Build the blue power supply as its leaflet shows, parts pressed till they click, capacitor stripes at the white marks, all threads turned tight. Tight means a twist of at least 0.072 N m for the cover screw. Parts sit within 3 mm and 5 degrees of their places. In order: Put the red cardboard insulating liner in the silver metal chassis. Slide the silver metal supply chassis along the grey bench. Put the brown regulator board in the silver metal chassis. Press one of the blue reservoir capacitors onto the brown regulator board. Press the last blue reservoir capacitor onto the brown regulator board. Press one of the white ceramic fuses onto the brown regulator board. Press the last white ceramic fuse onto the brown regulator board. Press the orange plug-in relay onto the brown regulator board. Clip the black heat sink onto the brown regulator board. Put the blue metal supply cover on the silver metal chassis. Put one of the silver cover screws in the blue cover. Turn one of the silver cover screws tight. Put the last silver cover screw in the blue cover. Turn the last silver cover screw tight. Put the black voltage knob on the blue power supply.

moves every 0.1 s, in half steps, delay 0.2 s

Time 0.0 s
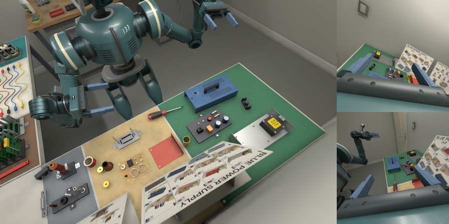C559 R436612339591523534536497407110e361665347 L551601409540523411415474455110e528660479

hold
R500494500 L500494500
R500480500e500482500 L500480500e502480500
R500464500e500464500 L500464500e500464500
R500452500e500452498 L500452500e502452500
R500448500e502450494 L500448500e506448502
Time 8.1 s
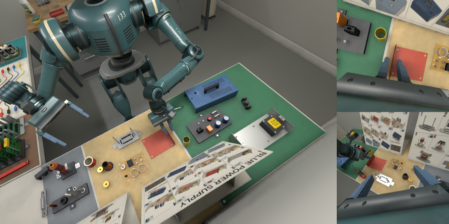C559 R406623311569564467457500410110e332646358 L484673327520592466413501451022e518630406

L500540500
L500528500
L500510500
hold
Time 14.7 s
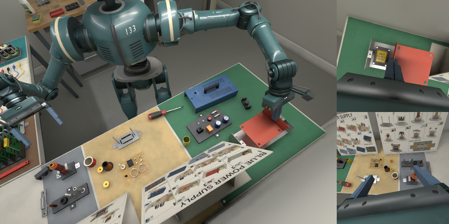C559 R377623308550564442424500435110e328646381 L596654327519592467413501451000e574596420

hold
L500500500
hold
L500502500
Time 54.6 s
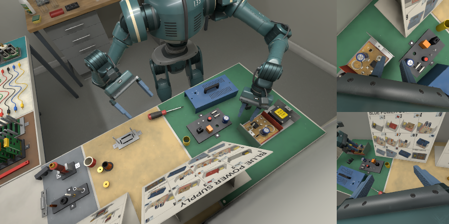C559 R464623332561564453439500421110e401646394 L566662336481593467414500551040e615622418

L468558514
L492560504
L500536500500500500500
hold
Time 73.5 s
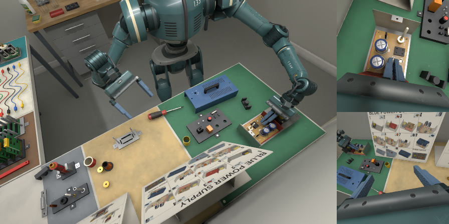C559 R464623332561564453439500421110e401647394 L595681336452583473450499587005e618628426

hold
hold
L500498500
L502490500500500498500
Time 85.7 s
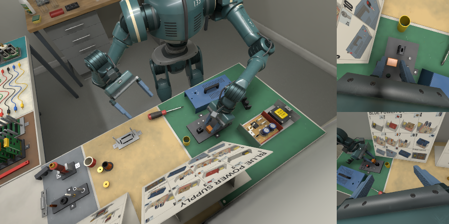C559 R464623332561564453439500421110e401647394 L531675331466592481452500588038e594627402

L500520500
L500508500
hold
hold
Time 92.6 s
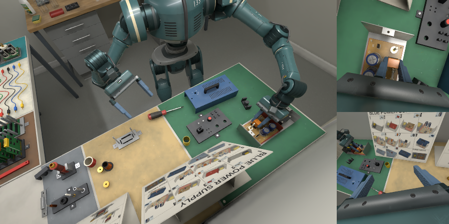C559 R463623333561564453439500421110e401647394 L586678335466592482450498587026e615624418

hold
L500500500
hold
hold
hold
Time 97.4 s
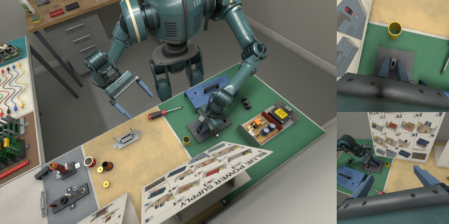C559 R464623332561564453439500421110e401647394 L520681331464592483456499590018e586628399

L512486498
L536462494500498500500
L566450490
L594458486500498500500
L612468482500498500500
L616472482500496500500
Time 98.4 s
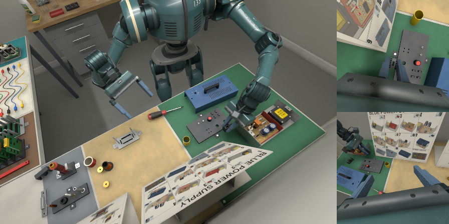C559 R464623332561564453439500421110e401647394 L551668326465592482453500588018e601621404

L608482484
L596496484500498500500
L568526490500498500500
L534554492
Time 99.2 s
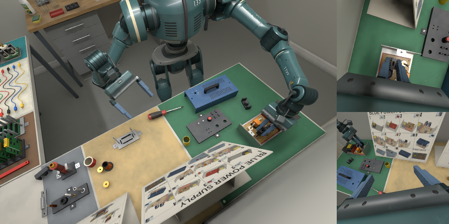C559 R464623332561564453439500421110e401647394 L584672320466592481450499587018e605618406

hold
L500502500
L500504498
L500508498
L500510498
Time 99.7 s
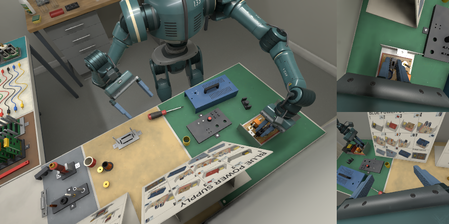C559 R464623332561564453439500421110e401647394 L584673320467592481450500587018e605618406

L500510500
L500510500
L500512500
L500512500
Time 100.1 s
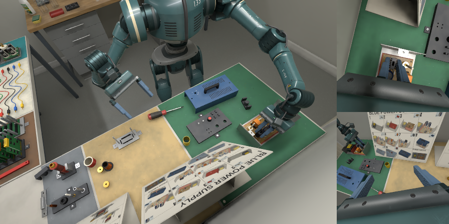C559 R464623332561564453439500421110e401647394 L584675320467592481450500587018e604619406

L500510500
L500510500500502500500
L500510500
L500510500
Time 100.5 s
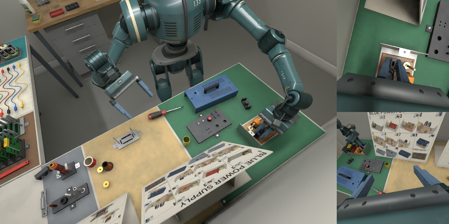C559 R464623332561564453439500421110e401647394 L584677320467592481450500587018e603620405

L500508500
hold
hold
hold
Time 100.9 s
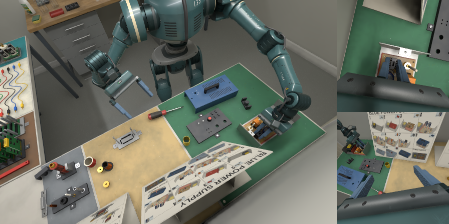C559 R464623332561564453439500421110e401647394 L584679320466592481451500587018e603621405

L502502500
L502506500
L500512500
L500516500
L500520500
L500524500
L500530500
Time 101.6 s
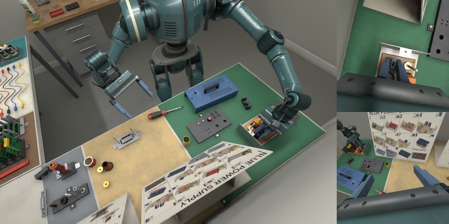C559 R463623333561564453439500421110e401647394 L584679320466592481451500587018e602621405

L500534500
L502538502
L502544502
L502548502
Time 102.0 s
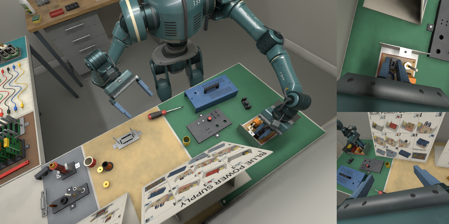C559 R463623333561564453439500421110e401647394 L584679320466592480451500587018e602621405

L502504496502500500500
L500504498
hold
hold
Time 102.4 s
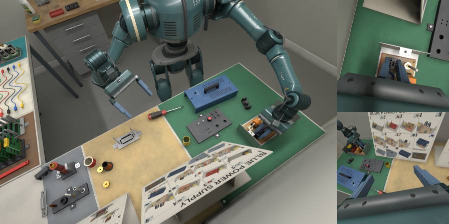C559 R463623333561564453439500421110e401647394 L584679320465592480451500587018e602621405

hold
hold
L500500500
hold
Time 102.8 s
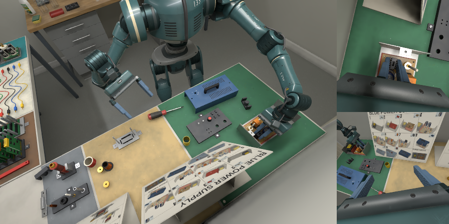C559 R463623333561564453439500421110e401647394 L584679320465592481451499587018e602621405

hold
hold
L500502500500500500512
hold
hold
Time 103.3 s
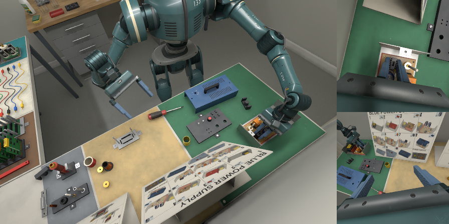C559 R463623332561564453439500421110e401647394 L584679320465592481451500587018e603621405

hold
L500496500
L500478500
L500456500500498498500
L496434504
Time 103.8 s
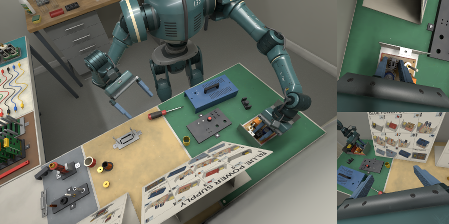C559 R464623332561564453439500421110e401647394 L584680320465592481451500587030e603621405

L490422512
L474438538502502500500
L456464566502504500500
L444488586502506498500
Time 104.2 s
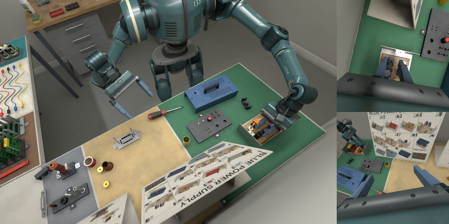C559 R464623332561564453439500421110e401647394 L583667321467592481450500587030e607616407

L438496592502506498500
L434500594502506498500
L434500596502506498500
L436500596
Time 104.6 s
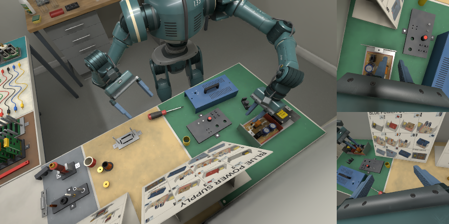C559 R464623332561564453439500421110e401647394 L573662337467593482453500588030e616617417

L436500596502504498500
L434500594502506498500
L436500592502506498500
L436500594502506498500
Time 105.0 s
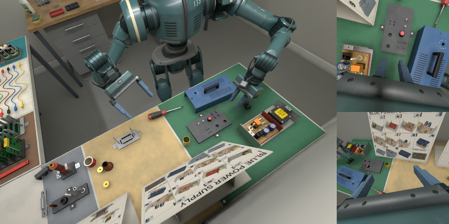C559 R464623332561564453439500421110e401647394 L559661357468593484456501590030e621619426

L438500592502506498500
L446506578
L456514562502504500500
L476512534
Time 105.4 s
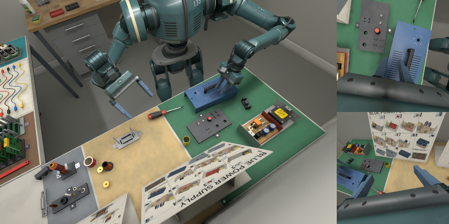C559 R464623332561564453439500421110e401647394 L548661374469594485459501591030e623620429

hold
L500500500502500500500
hold
L500500500
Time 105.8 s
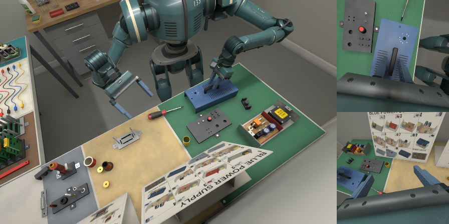C559 R464623332561564453439500421110e401647394 L540662384469594486461500592030e622623429

L500508500500502502500
L500518502
L500528502502500502500
L498530500
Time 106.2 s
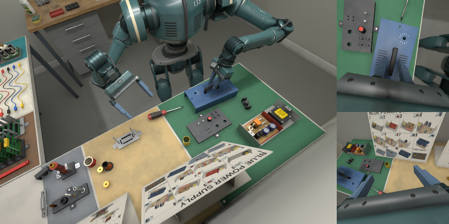C559 R464623332561564453439500421110e401647394 L540662384469594487461500592030e622623429

L500522500
hold
L500500500
hold
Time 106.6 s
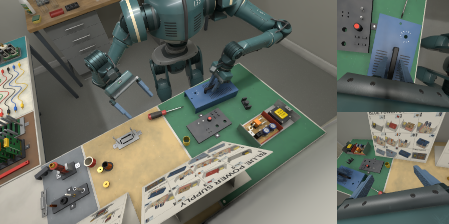C559 R464623332561564453439500421110e401647394 L540668385468594488461498592030e622625430

L500500498500502500469
hold
L500500500
hold
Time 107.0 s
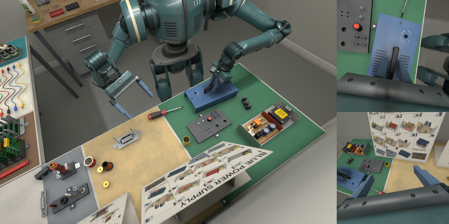C559 R464623332561564453439500421110e401647394 L540668385468594488462498592022e622625430

hold
hold
L500494500
L504464498500498500500
L516434490
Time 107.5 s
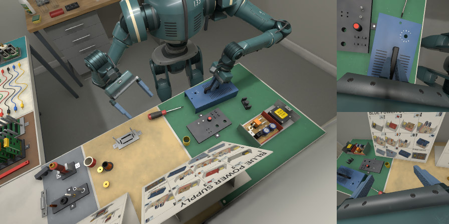C559 R464623332561564453439500421110e401647394 L540668385468594488462498592013e622625430

L544434472498496500500
L572450454498494500500
L586462444500494500500
L590464440500494500500
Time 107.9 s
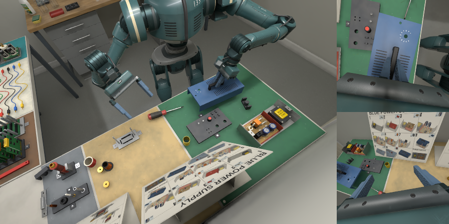C559 R463623332561564453439500421110e401647394 L546658381468594487460499592013e624620430

L590466442500492498500
L590466442498492498500
L590466442498494498500
L586468442498494500500
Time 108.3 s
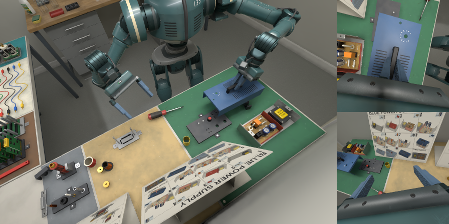C559 R464623332561564453439500421110e401647394 L565651369469594486455499590013e627615434

L572480452500494500500
L556492462498494498500
L532500480
hold
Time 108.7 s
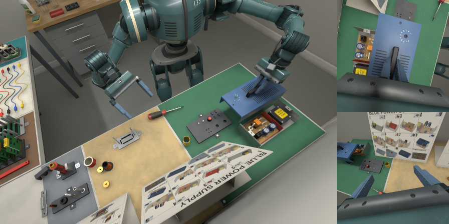C559 R464623332561564453439500421110e401647394 L580646358470594485452499588013e628611433

L500498500500500500500
hold
L502498496
L516500478
L530502456
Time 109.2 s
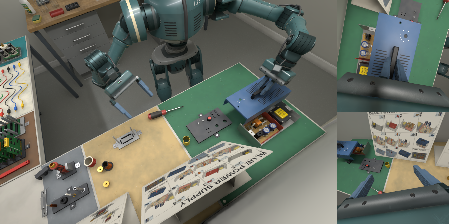C559 R464623332561564453439500421110e401647394 L584646356471594484451500587013e627611433

L538502444502498500500
L540502442
L540502444
L540502446
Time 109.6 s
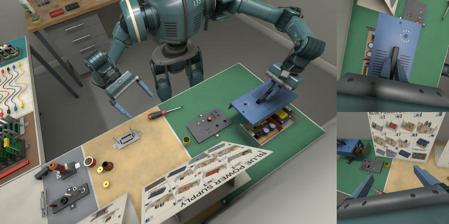C559 R464623332561564453439500421110e401647394 L590646348471594484451499587013e625611428

L534508456500500500500
L526512466
L514518480500498500500
L506520492
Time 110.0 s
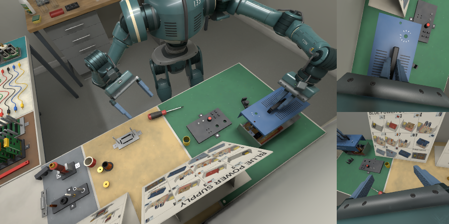C559 R464623332561564453439500421110e401647394 L598648337470594485451498587013e620609419

L500516500
hold
hold
hold
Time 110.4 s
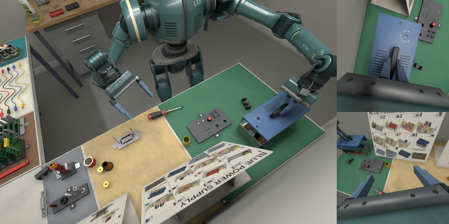C559 R464623332561564453439500421110e401647394 L600652335471594485450498586013e618610417

L500498500
L500502498
L500506498498502500500
L500508498
L500508500
L500510500
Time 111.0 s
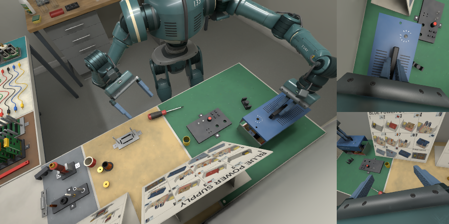C559 R464623332561564453439500421110e401647394 L599653334471594485450499587013e618611417

L500510502
L500510500
L500510500
L500510500
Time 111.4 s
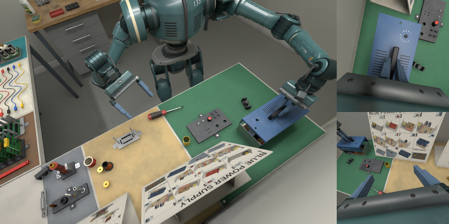C559 R464623332561564453439500421110e401647394 L599655334471594484451499587013e618612418

L500510500
L500508500
L500508500
L500510500
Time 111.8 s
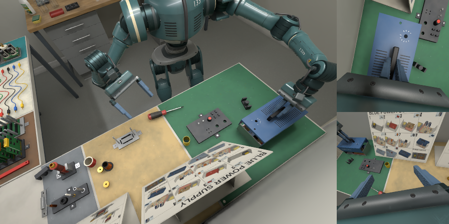C559 R464623332561564453439500421110e401647394 L599658334471594484451499587013e618613418

L500510500
L500510500
L500510500
L500510500
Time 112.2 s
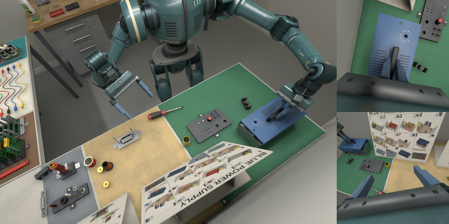C559 R464623332561564453439500421110e401647394 L599660334471594484451499587013e618614418

L502510500
L502508500
L500508500
L498508500
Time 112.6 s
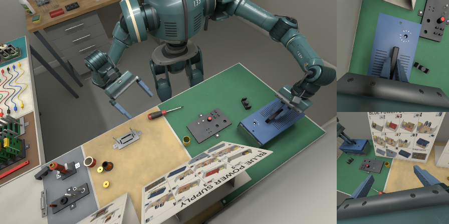C559 R464623332561564453439500421110e401647394 L600662334471594484450499587013e618615418

L500510500
L500510500
L500510500
L500510500
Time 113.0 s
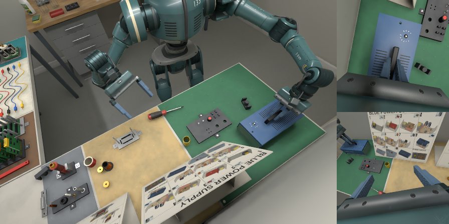C559 R464623332561564453439500421110e401647394 L600664334471594484450499587013e618616418

L500510500
L500510500
L500508500
hold
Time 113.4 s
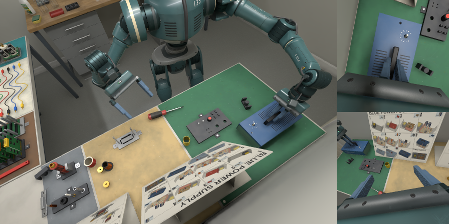C559 R464623332561564453439500421110e401647394 L600667334471594484450499587013e617617418

L500502500500500500500
hold
hold
L500500500
hold
hold
hold
L500498500
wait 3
L500500500500500500510
L500500500500500500509
